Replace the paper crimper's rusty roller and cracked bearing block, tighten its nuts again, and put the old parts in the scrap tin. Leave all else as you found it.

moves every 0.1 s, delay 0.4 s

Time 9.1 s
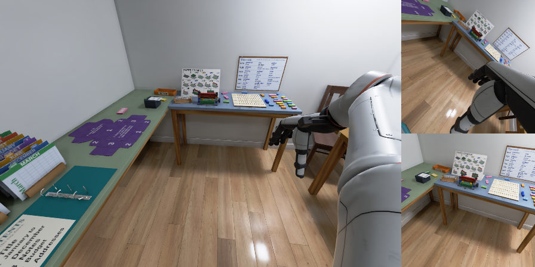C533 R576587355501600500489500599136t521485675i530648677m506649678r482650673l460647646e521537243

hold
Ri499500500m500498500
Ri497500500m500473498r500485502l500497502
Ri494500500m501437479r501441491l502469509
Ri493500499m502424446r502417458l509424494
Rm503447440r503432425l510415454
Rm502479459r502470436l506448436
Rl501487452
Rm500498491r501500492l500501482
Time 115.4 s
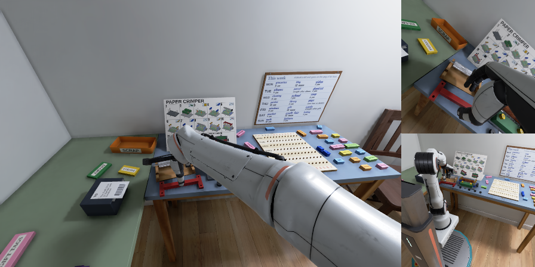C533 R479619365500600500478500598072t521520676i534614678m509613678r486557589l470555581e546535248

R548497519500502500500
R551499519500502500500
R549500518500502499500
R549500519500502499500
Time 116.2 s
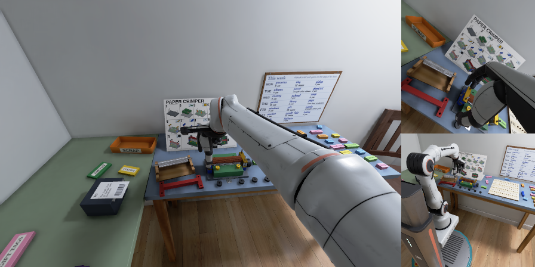C533 R511605378499600499483501598084t521514676i534618678m509619678r486557594l469555584e539536245

R549500519501503499500
R549502519
R543510516500502499500
R535520513500502499500
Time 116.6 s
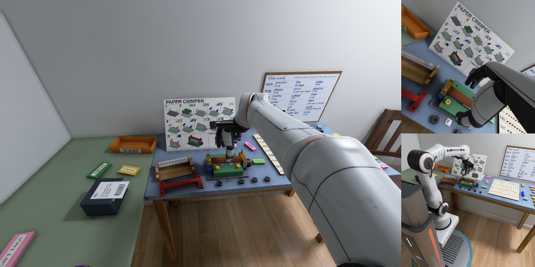C533 R533606386499600499486501599084t521514676i534618678m509619678r486557594l469555584e536534252

R519527507501502499500
R506529501
R500525499
R499518499
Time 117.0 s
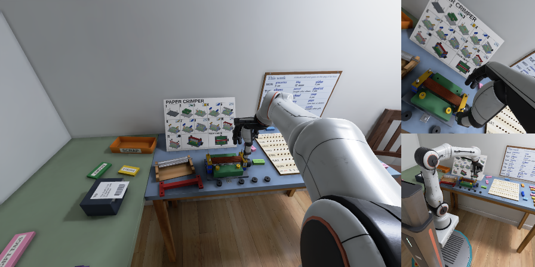C533 R552612394499600499489501599084t521514676i534618678m509619678r486557594l469555584e536534262

R499508499
R499502499
hold
hold
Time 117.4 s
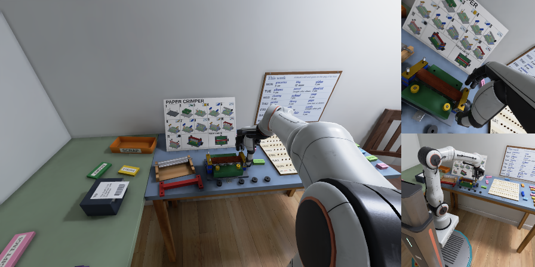C533 R553621394500600500490500599084t521514676i534618678m509619678r486557594l469555584e537534264

R499499500t500506500i500495500m500495500
hold
Rt500505500i500495500m500495500
Rt500504500i500495500m500495500
Rt500504500i500495500m500495500
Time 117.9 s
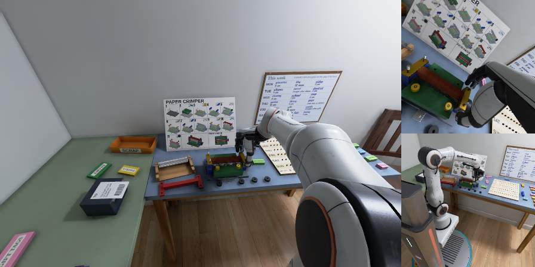C533 R553622394500600500490500599082t521515676i534617678m509618678r486557594l469555584e537534264

Rt500504500i500495500m500495500
Rt500501500i500499500m500499500
Rt500506500i499498500m500497499r500500498l501500498
Rt501511499i499495500m499495499r500500496l501501496
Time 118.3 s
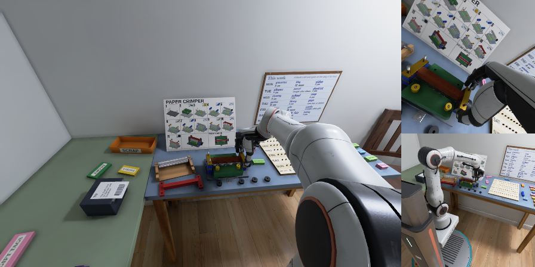C533 R553622394500600500490500599070t521520677i534612678m509612678r486557594l469555584e537534264

Rt501512499m499494499r500500496
Rt501513498i499492499m500492498r500500496l501501496
Rr500500496l501501497
R500498500r500500496l501501497
R500491500t500513499m500493499r500501496l500501497
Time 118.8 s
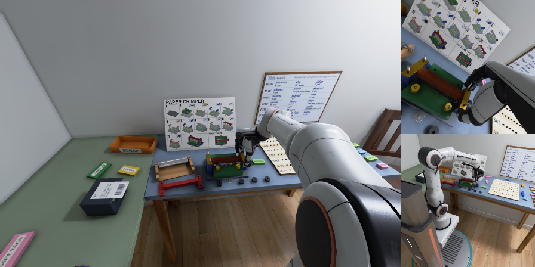C533 R553622394500600500490500599067t521522677i534610678m509611678r486557590l470556581e537534264

R500482499
R500473499r500501496l500501497
R498468499
R487468494r499501497l500501497
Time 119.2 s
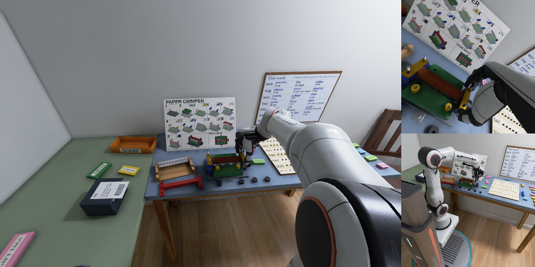C533 R552620394500600500490500599067t522522676i534609678m509611678r486557586l470558577e537534264

R474474489499499500500
R462484485500498500500r499502498
R456495482500497500500
R454499481499497500500
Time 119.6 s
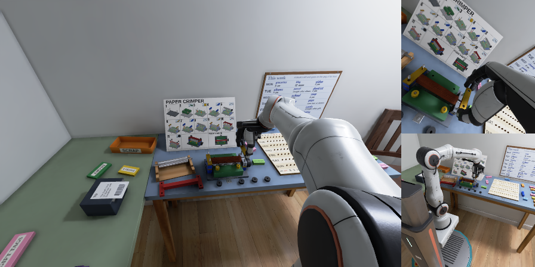C533 R550608393500600500490500599066t521522677i534609678m509611678r486558582l470559574e536534260

R453499481
R453500481499498501500
R454500481500497501500
R455499482500497501500
